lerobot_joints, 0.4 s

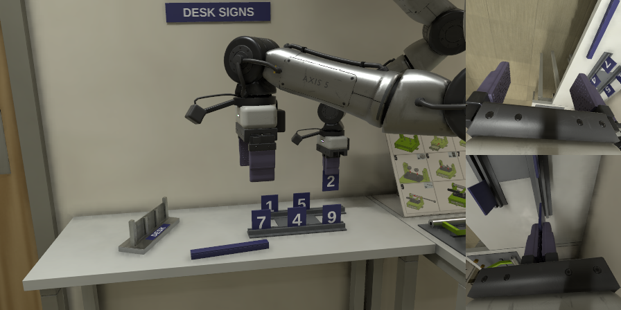R joints -53 -10 25 110 16 -59 -33, -16 -329 133, 0 -1 -100, 4 -100 1, 3. L joints -4 9 -40 115 4 -106 42, 277 60 259, 0 0 -100, 0 -100 0, 94. Torso joints 687. Base. Camera 388 650 413, -12 -97 -22, -99 13 -3
{"right_j1.pos": -52.6, "right_j2.pos": -9.8, "right_j3.pos": 24.8, "right_j4.pos": 110.4, "right_j5.pos": 15.6, "right_j6.pos": -59.4, "right_j7.pos": -33.3, "right_grip.pos": 3, "left_j1.pos": -4.1, "left_j2.pos": 9.0, "left_j3.pos": -40.2, "left_j4.pos": 115.2, "left_j5.pos": 4.4, "left_j6.pos": -106.3, "left_j7.pos": 42.0, "left_grip.pos": 100, "t1.pos": 687.2, "forward.pos": 0.0, "left.pos": 0.0, "turn_left.pos": 0.0}

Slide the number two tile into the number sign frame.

{"right_j1.pos": -45.8, "right_j2.pos": -6.1, "right_j3.pos": 19.0, "right_j4.pos": 118.2, "right_j5.pos": 8.9, "right_j6.pos": -73.8, "right_j7.pos": -35.3, "right_grip.pos": 1, "left_j1.pos": -4.1, "left_j2.pos": 9.0, "left_j3.pos": -40.2, "left_j4.pos": 115.2, "left_j5.pos": 4.3, "left_j6.pos": -106.3, "left_j7.pos": 42.0, "left_grip.pos": 100, "t1.pos": 687.3, "forward.pos": 0.1, "left.pos": 0.0, "turn_left.pos": 0.0}
